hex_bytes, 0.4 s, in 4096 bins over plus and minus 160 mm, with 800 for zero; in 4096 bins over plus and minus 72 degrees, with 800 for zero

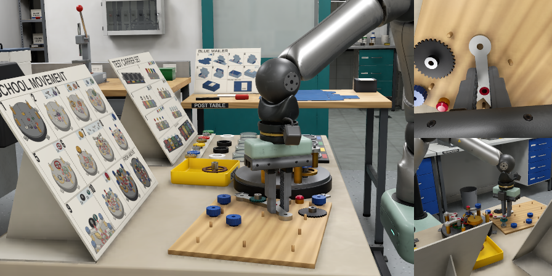R 120 315 975, 0 100 0, -97 0 -23, 13. Base. Camera 337, 0 19 98, 100 2 0

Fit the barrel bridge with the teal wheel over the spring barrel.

78A7E96127F4806853FF1800800800
